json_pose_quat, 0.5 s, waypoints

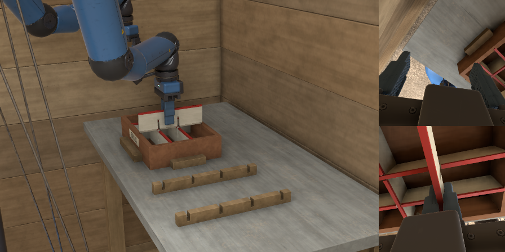R 486 -84 97, -1 -1 -100, -50 -87 1, 10. L 604 199 216, 0 0 -100, 0 -100 0, 94. Base. Camera -614 -1040 601, 74 59 -34, 62 -79 -2
{"right": {"position": [0.486, -0.084, 0.097], "rotation": [0.003, 0.966, -0.259, -0.002], "gripper": 0.010}, "left": {"position": [0.604, 0.199, 0.216], "rotation": [0.000, -1.000, 0.000, 0.000], "gripper": 0.094}, "base": [0.000, 0.000, 0.000]}

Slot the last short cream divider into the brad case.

{"right": {"position": [0.486, -0.085, 0.065], "rotation": [-0.001, 0.967, -0.256, 0.000], "gripper": 0.000}}
